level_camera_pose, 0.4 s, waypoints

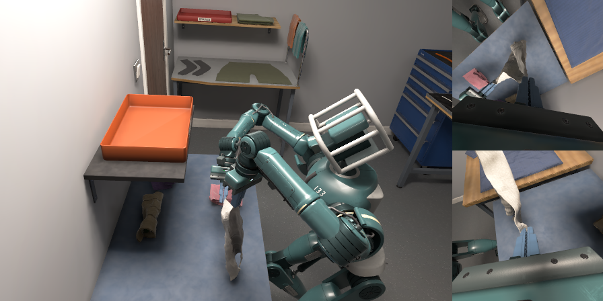R 36 826 898, -6 69 -72, -100 0 9, 2. L 66 653 704, -16 99 4, -72 -9 -68, 2. Base. Camera 1028, 3 56 83, 100 -6 0
R509707475494569428400500509002 L517663426484599504428491432002 B500500500

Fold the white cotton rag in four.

R512696477495581442400498506000 L517665419486599507413491452000
